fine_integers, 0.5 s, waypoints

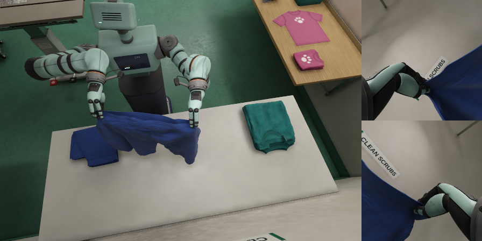R 542 -75 603, 64 -14 -76, 76 -7 65, 0, tips 14 31 105, 19 41 105, 3 37 104. L 627 246 604, 64 -8 -76, -74 20 -64, 0, tips 15 -31 105, 19 -43 106, 4 -37 104. Base. Camera 823 171 1147, -37 6 -93, 16 99 0
54209,-7467,60283,18787,16691,5477,0,1382,3073,10525,1869,4129,10528,336,3663,10438,62707,24608,60403,-15992,20071,-6707,0,1485,-3089,10478,1854,-4290,10578,378,-3707,10412,0,0,0

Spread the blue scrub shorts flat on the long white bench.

54177,-7485,60321,18758,16695,5501,0,1881,7146,7867,1310,1346,8730,527,2527,9660,62677,24621,60446,-15988,20064,-6713,0,1864,-7020,7925,1346,-1426,8753,464,-2573,9622,3,14,0
